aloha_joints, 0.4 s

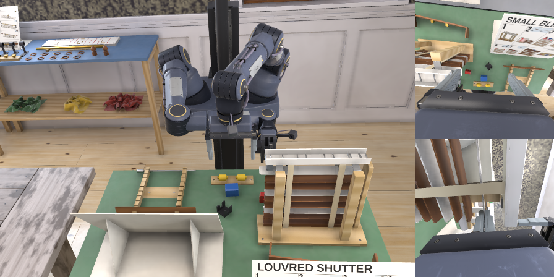R joints -4 105 65 85 -4 -94 6, 584 159 259, 99 -1 -13, 13 0 99, 2. L joints -21 63 -3 33 -16 91 21, 635 44 358, 0 0 -100, 0 -100 0, 110. Torso joints 583. Base. Camera 1456 75 1019, -80 -9 -59, -7 100 -7
[-0.371, 1.093, -0.049, 0.582, -0.287, 1.589, 0.359, 1.00, -0.069, 1.834, 1.139, 1.479, -0.078, -1.646, 0.101, 0.02, 0.583, 0.000, 0.000, 0.000]

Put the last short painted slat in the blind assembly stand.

[-0.371, 1.093, -0.048, 0.581, -0.286, 1.590, 0.358, 1.00, -0.143, 1.823, 1.104, 1.405, -0.027, -1.630, 0.150, 0.00, 0.582, 0.000, 0.000, 0.000]
